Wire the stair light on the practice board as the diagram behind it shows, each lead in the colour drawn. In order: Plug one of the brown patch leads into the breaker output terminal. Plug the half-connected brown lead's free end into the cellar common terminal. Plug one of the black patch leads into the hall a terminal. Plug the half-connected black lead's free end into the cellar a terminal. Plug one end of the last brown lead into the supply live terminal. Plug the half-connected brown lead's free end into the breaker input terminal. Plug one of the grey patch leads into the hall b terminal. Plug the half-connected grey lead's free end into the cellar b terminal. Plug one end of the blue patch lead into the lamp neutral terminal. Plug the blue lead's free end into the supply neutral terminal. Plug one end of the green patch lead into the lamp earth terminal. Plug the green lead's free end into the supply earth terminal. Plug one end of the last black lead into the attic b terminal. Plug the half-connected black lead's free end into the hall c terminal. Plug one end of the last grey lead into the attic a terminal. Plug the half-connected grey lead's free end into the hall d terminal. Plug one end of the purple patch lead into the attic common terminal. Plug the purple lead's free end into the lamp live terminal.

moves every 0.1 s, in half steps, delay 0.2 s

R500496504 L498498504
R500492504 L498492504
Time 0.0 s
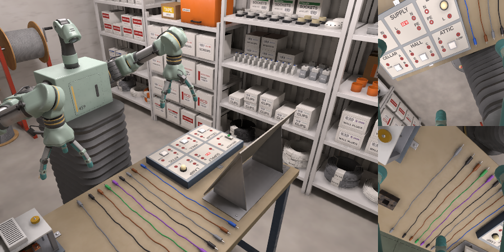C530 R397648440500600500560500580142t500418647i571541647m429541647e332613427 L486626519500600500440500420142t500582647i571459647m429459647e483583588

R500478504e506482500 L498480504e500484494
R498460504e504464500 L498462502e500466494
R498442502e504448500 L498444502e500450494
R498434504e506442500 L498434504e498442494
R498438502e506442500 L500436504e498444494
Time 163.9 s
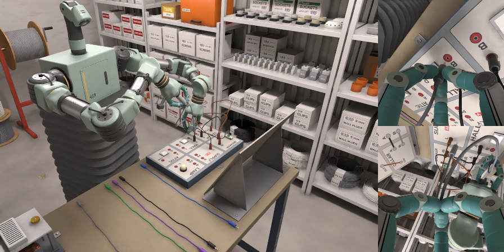C530 R498636524558576527457500591000t500491634i506504634m494504634e435616449 L500690562473595486581530551007t500510646i511494646m490494646e491633636

hold
hold
hold
R496496498 L496496498
R496496496 L496494496
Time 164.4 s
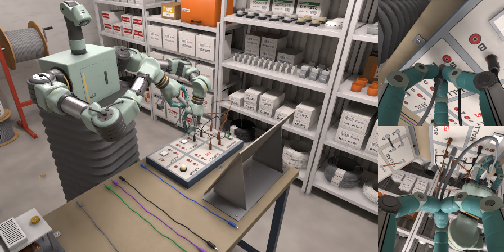C530 R498637524558577527458500591000t500491634i506504634m494504634e435616449 L500691562473595486581530551007t500510646i511494646m490495646e491633636

hold
hold
R496498498
hold
hold
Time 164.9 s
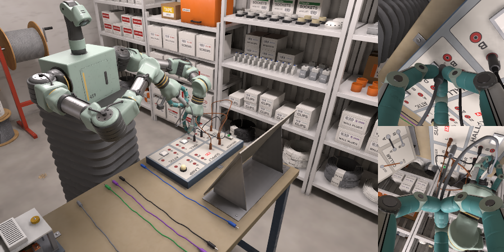C530 R498636524558577527458500591000t500491634i506504634m494504634e435616448 L500690561473595486581530551007t500510646i511494646m490495646e491633636

hold
hold
hold
hold
hold
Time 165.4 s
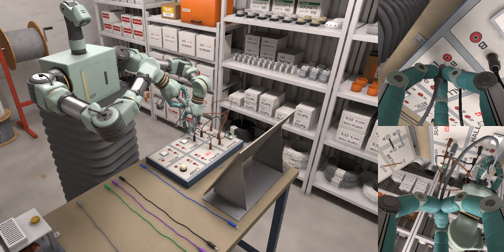C530 R498637524558577527458500591000t500491634i506504634m494504634e435616448 L500690561473595486581530551007t500510646i511494646m490495646e492633636

hold
hold
hold
hold
hold
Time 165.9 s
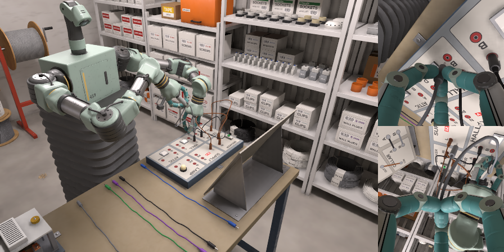C530 R498637524558577527458500591000t500491634i506504634m494504634e435616448 L500690561473595486581530551007t500510646i511494646m490495646e491633636

hold
hold
hold
hold
hold
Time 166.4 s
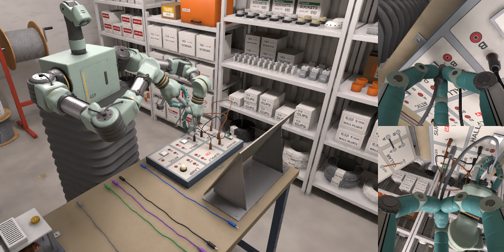C530 R498637524558577527458500591000t500491634i506504634m494504634e435616448 L500690561473595486581530551007t500510646i511494646m490495646e491633636

hold
L498498498
L498502498
L496506498
L496508498
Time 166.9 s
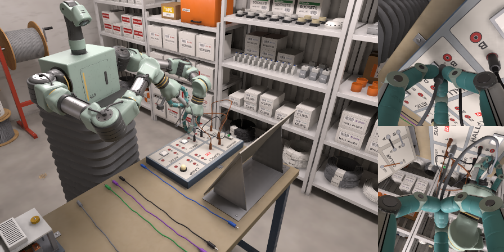C530 R498637524558577527458500591000t500491634i506504634m494504634e435616448 L500690561473595486581530551007t500510646i511494646m490495646e491633636

L496508498500500498500
L498510498
L496510498
L496510498
L496510498
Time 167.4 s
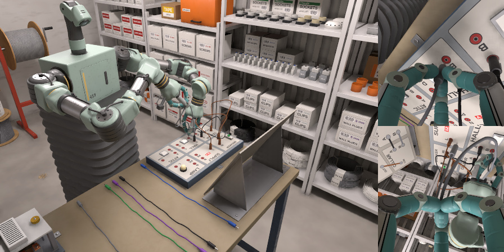C530 R498637524558577527458500591000t500491634i506504634m494504634e435616448 L500693561474596486581530551007t500510646i511494646m490495646e491634635

L498510498
L498510498
L496510498
L496512500
L496512500
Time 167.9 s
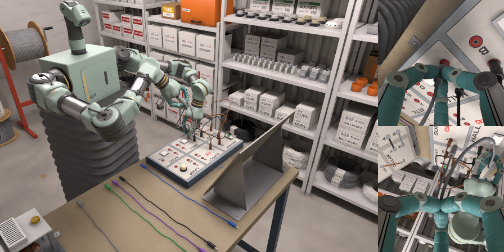C530 R498636524558577527458500591000t500491634i506504634m494504634e435616448 L500695561474596486581530551007t500510645i511494646m490495646e491636635

L496514500
L496516500
L496520502
L496522500
L496520500
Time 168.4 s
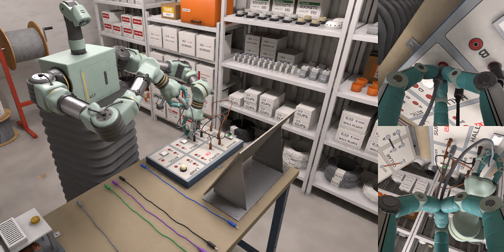C530 R497636524558577527458500591000t500491634i506504634m494504634e435616448 L500697561474596486581529551007t500510645i511494646m490495646e491637635

L494522500
L494524502
hold
hold
hold
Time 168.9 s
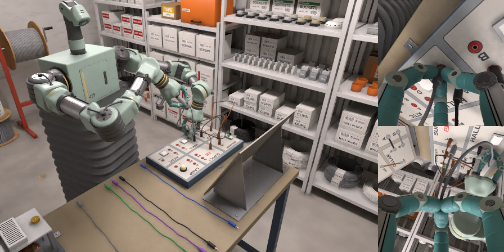C530 R497636524558576527458500591000t500491634i506504634m494504634e435616448 L501698561475596485581529551006t500508644i512493645m490494646e490637635

L492514500t500487493i476514485m523514484
L494510500t500496497i486508491m513508491
L496498500t500512502i503499499m496498499
L498486502t500520503i512493501m486493501
L502466506t500520503i513492501m485492501
L508446510t500511502
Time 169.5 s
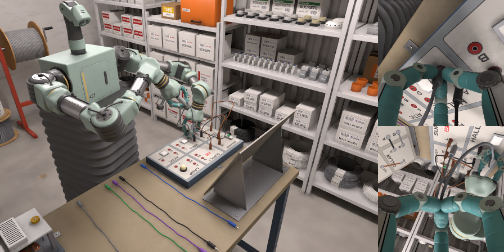C530 R498637524558577527458500591000t500491634i506504634m494504634e435616448 L500698561474595486581530551013t500514644i513493645m488493645e490637635

L515430517t500503501i504497501m495497501
L521418523m499499500
L530406531
L533398528500498500500m501500500
L536398506498496502500
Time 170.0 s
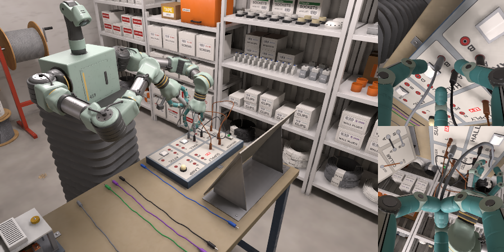C530 R497636524558577527458500591000t500491634i506504634m494504634e435616448 L504685565474596486581529551041t500528647i525485647m475486646e491631638

L535402476496492506500t500500499
L531406444494490508500
L530408426492488508500i500501500
L528408419492486508500
L528410417492486508500
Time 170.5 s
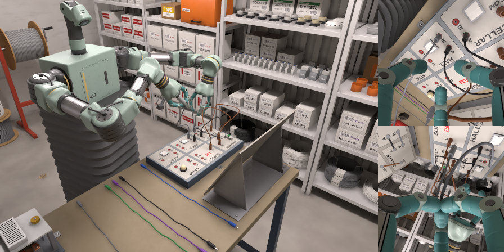C530 R498637524558577527458500591000t500491634i506504634m494504634e435616448 L513663562472594482577534554041t500528646i525485647m476486646e495620635

L526412419492486508500
L520422419492488506500
L502446420492490506500
L484474425494492504500
L471498439
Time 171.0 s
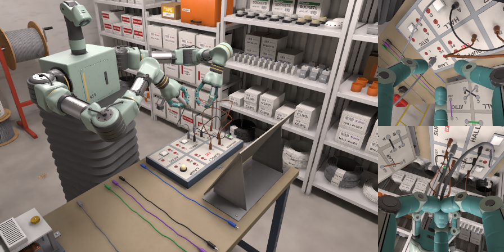C530 R498637524558577527458500591000t500491634i506504634m494504634e435616448 L519644543468591473569542559041t500528646i525486647m476486646e502612618

L470510457
L477508477
hold
hold
hold
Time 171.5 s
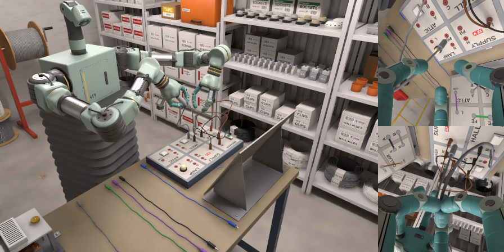C530 R498637524558577527458500591000t500491634i506504634m494504634e435616448 L515644532467590471567544560041t500528646i525486647m476486646e503614609

hold
hold
L496500500
hold
hold
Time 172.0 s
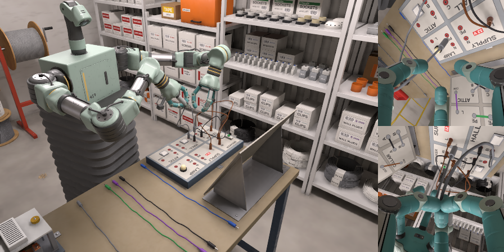C530 R498637524558577527458500591000t500491634i506504634m494504634e435616448 L515644532467590471567544560041t500528646i525486647m476486646e503614609

hold
hold
hold
hold
hold
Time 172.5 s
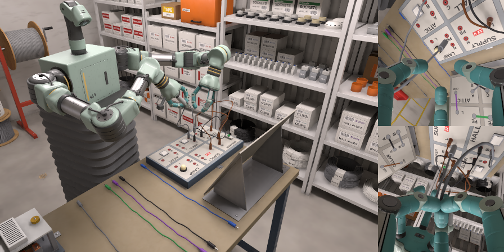C530 R498637524558577527458500591000t500491634i506504634m494504634e435616448 L515645532467590471567544560041t500528646i525486647m476486646e503614609

hold
hold
hold
hold
hold
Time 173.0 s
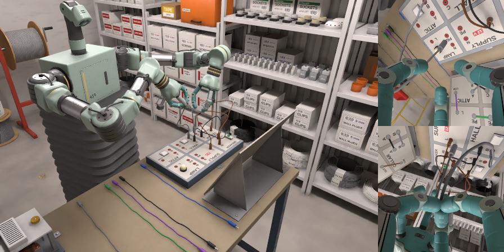C530 R498637524558577527458500591000t500491634i506504634m494504634e435616448 L515645532467590471567544560041t500528646i525486647m476486646e503614609

hold
hold
hold
hold
hold
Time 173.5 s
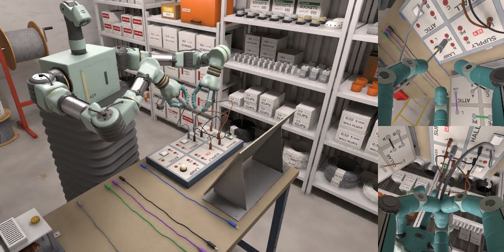C530 R498637524558577527458500591000t500491634i506504634m494504634e435616448 L515645532467590471567544560041t500528646i525486647m476486646e503614609

hold
hold
hold
hold
hold
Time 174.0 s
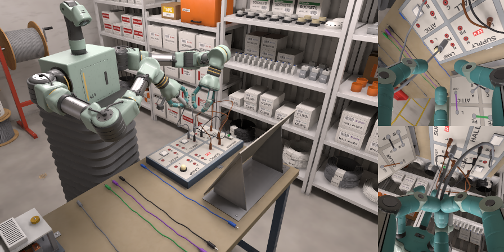C530 R498637524558577527458500591000t500491634i506504634m494504634e435616448 L515645532467590471567544560041t500528646i525486647m476486646e503614609

L490514496t500498500i496502499m503502500
L484532493502500500500t500496500i495502499m504503500
L475554487i495502500
L471566483504500500500t500496500i497502500m504502500
L467574482t500499500m502501500
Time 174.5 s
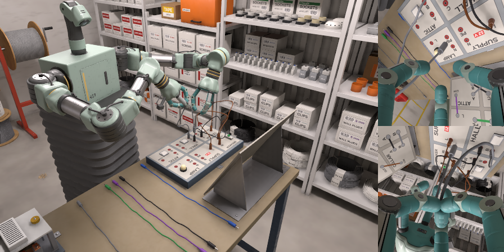C530 R498637524558577527458500591000t500491634i506504634m494504634e435616448 L513649532467590471567544561034t500526646i521488646m478488647e503616609

L467574482504500498500t500492498i490506496m510506496
L471562485t500498500i496502499m504502499
L477544489t500491496i488506494m512507494
L486524493t500502501i505497502m496497502
L492508496
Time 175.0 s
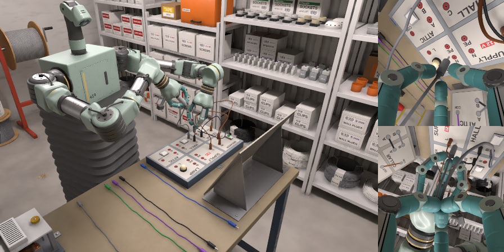C530 R498637524558577527458500591000t500491634i506504634m494504634e435616448 L507664528468591473567542561019t500520645i514492645m486492645e502626608

Li509495504m491495504
Li504498501m496498501
Li501500500
Lt500497500i496502500m504502500
L490500494t500496500
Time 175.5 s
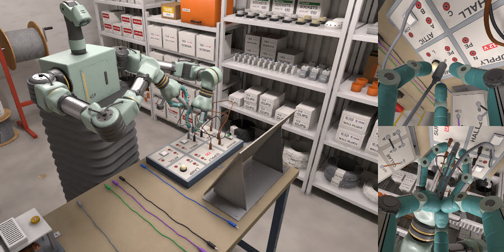C530 R498637524558577527458500591000t500491634i506504634m494504634e435616448 L506667527468591473567542561028t500521646i519489647m481489647e501628608

L484504491t500496500i496502500m504503500
Lt500496500i496503500m505503500
Lt500496500i496503500m505503500
Lt500496500i496503500m505503500
Lt500496501i495502500m505503500
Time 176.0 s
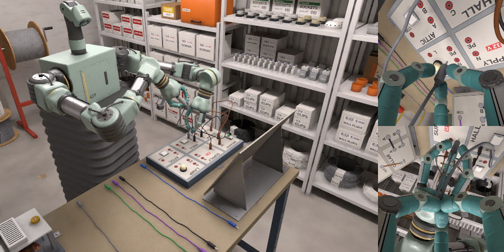C530 R498637524558577527458500591000t500491634i506504634m494504634e435616448 L505668526468591473567542561016t500516646i514492647m486492647e501629607

Li499500500m501500500
Lt500494496i490505494m510506494
Lt500487491i481511487m519511486
Lt500481488i475515481m526515480
Lt500482489i476514483m524513482
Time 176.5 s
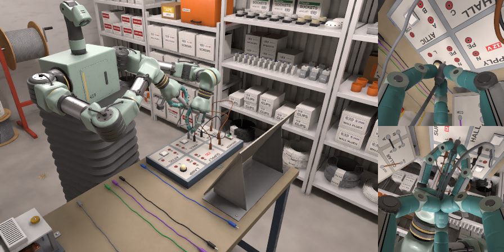C530 R498637524558577527458500591000t500491634i506504634m494504634e435616448 L505668526468591473567542561009t500512646i511494646m489494647e501629607

Lm524512483
hold
Lt500483490
hold
Rt500507495m510494492
Rt500502497i497498496m504497495
Rt500491499i508504498m492504498
Rt500483500i515509499m484508498
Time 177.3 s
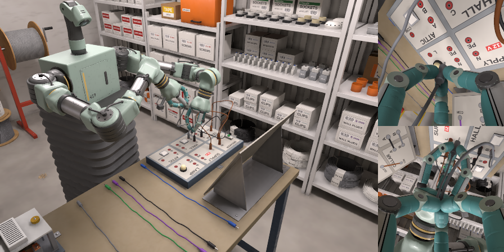C530 R498637524558577527458500591000t500491634i506504634m494504634e435616448 L505668526468591473567542561007t500512645i511494646m490495646e501629607

Rt500484501i515509500m484509500
Rt500491500i510506501
hold
hold
hold
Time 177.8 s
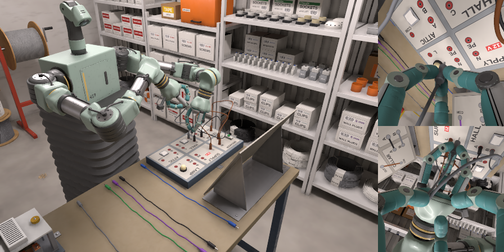C530 R498637524558577527458500591033t500475633i521512632m479512632e435616448 L505668526468591473567542561007t500512645i511494646m490495646e501629607

hold
R496496498 L496496498
R490490496 L496494500500498500500
R484482493 L496488502500496500500
R469470483502502502500 L497466512502488500500
R457468472504508506500 L497440520504478498500e503480514
R450496456509518516500 L498410532506466498500
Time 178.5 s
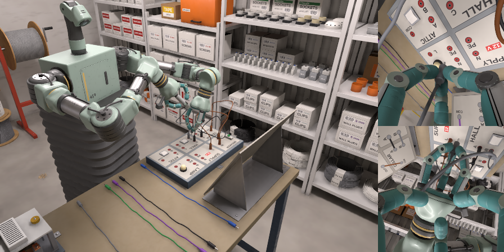C530 R496635523558577527458500591036t500474633i522513633m477513633e435615448 L505667527468591473566542563007t500512645i511494646m490495646e501629607

R449538442513530527500 L498396540508458498500m524511483
R455582432518542535500 L501400556508454498500
R460604428520550539500 L503420570508454500500
R462618426518554541500 L506450590508454500500
R464620426516554541500 L507474608508454500500
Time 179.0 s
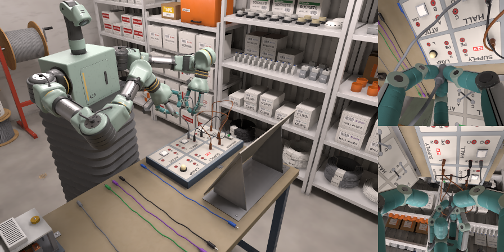C530 R486642511550584524478486597036t500474633i522513633m477513633e428617441 L505648536478593470546537581007t500512645i511494646m491495646e502621615

R465622430514556541500 L506492618508454498500
R467624434512558539500 L506504616508454498500
R471630443508558538500 L505528598508454498500
R478634453506558536500e474558505 L504554576508454498500
R482634465504558534500 L500584548508454500500
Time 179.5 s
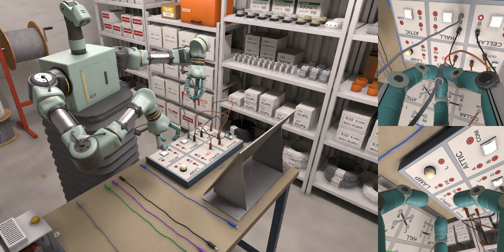C530 R478670495530594517528474592036t500474633i522513633m477513633e417634435 L508644560491595469513532594007t500512645i511494646m491495646e495618636

R487624473502554532500 L499604530508454500500
R489596483499542524500 L499616518508454498500
R493564488499528516500 L497618514508456498500
R496530492 L497612512506462498500
R496510496 L496602510504472498500
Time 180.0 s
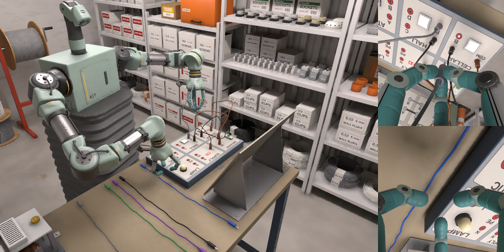C530 R475698488511599511567484572036t500474633i522513633m477513633e413647438 L509666570503596474479526594007t500511645i511494646m491495646e486626649

L496588506504484498500
L496574502502492500500
L496552498
L498534498i477514483m524510484
L496516500
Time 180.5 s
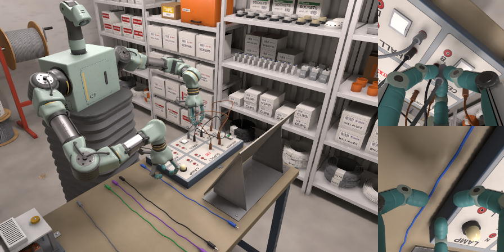C530 R474701488510599510570486570036t500474633i522513633m477513633e413649439 L509687572507597477463524590007t500512645i511494646m491495646e481636651

hold
L496498500
hold
hold
hold
hold
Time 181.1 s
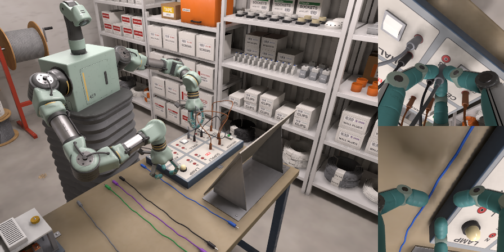C530 R474701488510599510570486570036t500474633i522513633m477513633e413649439 L509691572507597477463524590007t500511645i511494646m491495646e480638651

R498498500
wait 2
R498498500 L498498500
L498502500500500498500
L500506498
L500510498
L500510498
L500510500498500500500
L500510498
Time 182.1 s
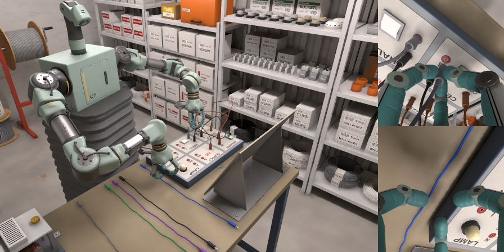C530 R474701488510599510570486570036t500474633i522513633m477513633e413649439 L509692572508597477463524590007t500511645i511494646m491495646e480639651

L498510500
L496510498
L496512500
L498514498
L498516500
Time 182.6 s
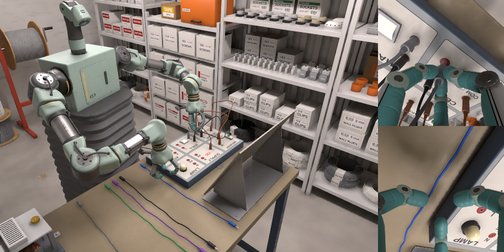C530 R474701488510599510570486570036t500474633i522513633m477513633e413649439 L510695572508597476463525590007t500511645i511494646m491495646e479640651

L498518500
L496518502
L496520502
L496524502
L496526502i476514483m523514483
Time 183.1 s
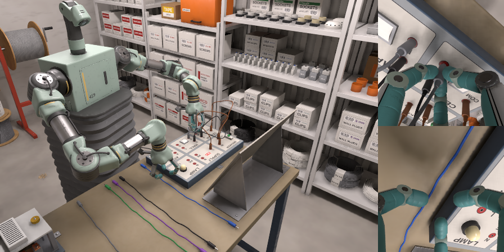C530 R474701488510599510570486570036t500474633i522513633m477513633e413649439 L510696572508597476464525590007t500511644i511494646m491494646e478641651

L494530502
hold
L496522500
hold
hold
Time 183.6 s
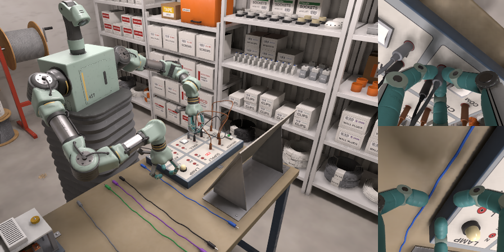C530 R474701488510599510570486570036t500474633i522513633m477513633e413649439 L509698572508597476464526590006t500509644i511493646m491493645e478642651

hold
hold
hold
hold
hold
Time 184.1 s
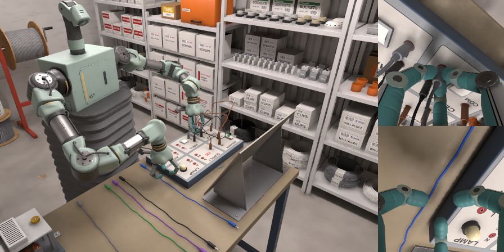C530 R474701488510599510570486570036t500474633i522513633m477513633e413649439 L509698572509597476464526590006t500509643i511493646m491493645e478642651

hold
hold
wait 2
R500502500t500502500i499499500m501500500
R504518496t500506500i496497500m504498500 L496516502t500488494i479513486m519513486
R508538492500502500500 L496510502t500499499i491506494m507506494
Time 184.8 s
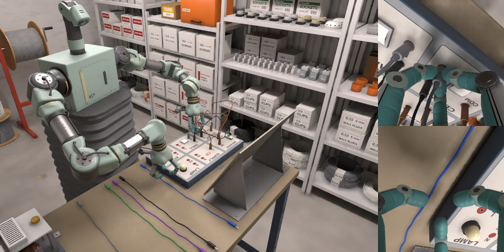C530 R474701488510599510570486570036t500474633i522513633m477513633e413649439 L509698572509597476464526590006t500509643i511493646m491493645e478642651

R511554489t500504500i495498500m504497500 L496498502t500509502i504498500m494498500
R509558490t500503500i495498500m504497500 L494482504t500512503i508496501m490496501
R506546494t500503500i495498500m504497500 L492460508t500512503i508496501m489495502
R500528498t500503500i496498500m504498500 L493436512t500506502i506497501m493497502
R498512500t500504500i495499500m505498500 L491414514t500502500i502499500m498499500
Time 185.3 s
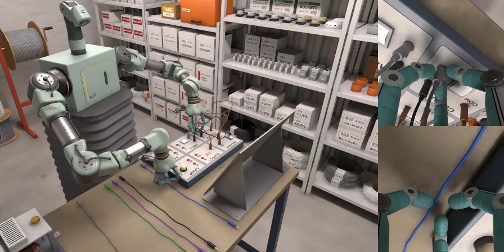C530 R477711486510599510571486569022t500481633i516508632m483510633e412654441 L509697572507597476463525590021t500519646i516490646m485491646e478641651

Rt500504500i495499500m505498500 L491398516
Rt500503501i495498500m505497500 L493382518t500499500
R498502500t500503501i496498500m504497500 L493372516
Rt500503501i495498500m504497500 L493366514
Rt500503501i495498500m505497500 L492364510
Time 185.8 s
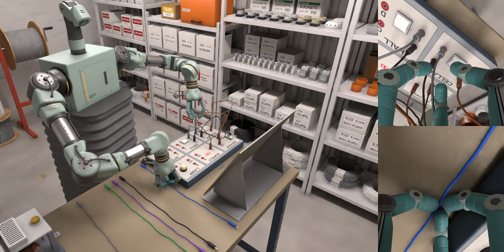C530 R477713486510599510570486570008t500488632i510505633m489506633e411656442 L508676576508597476463525590029t500522647i519489646m481489646e479632655

Rt500503501i495498500m505497500 L494368506
Rt500504501i495497500m505497500 L494378502
Rt500499500i499500499m506497499 L496418500
Rt500503498i495498496m505497496 L498460498
Rt500505497i492496494m508496494
